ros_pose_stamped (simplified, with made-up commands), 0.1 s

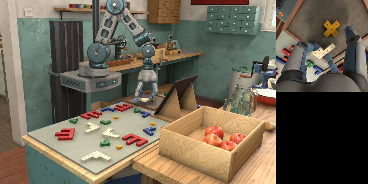R 441 86 63, 0 -1 -100, 100 0 0, 31, tips 0 -25 157, 98 0 156, 0 26 157, -98 0 155. Base. Camera 1306 -1052 507, -61 74 -28, 77 64 3
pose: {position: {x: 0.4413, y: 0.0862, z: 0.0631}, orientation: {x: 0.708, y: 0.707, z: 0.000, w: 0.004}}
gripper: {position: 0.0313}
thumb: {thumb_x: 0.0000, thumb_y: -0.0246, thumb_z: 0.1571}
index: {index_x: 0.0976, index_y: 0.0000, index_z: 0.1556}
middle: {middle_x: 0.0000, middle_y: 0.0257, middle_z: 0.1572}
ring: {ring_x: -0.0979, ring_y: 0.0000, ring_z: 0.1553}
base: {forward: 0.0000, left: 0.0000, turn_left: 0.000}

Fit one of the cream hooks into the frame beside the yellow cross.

pose: {position: {x: 0.4167, y: 0.1331, z: 0.0606}, orientation: {x: 0.707, y: 0.707, z: -0.001, w: 0.001}}
gripper: {position: 0.0164}
thumb: {thumb_x: 0.0000, thumb_y: -0.0187, thumb_z: 0.1550}
index: {index_x: 0.0978, index_y: 0.0000, index_z: 0.1557}
middle: {middle_x: 0.0000, middle_y: 0.0167, middle_z: 0.1533}
ring: {ring_x: -0.0989, ring_y: 0.0000, ring_z: 0.1550}
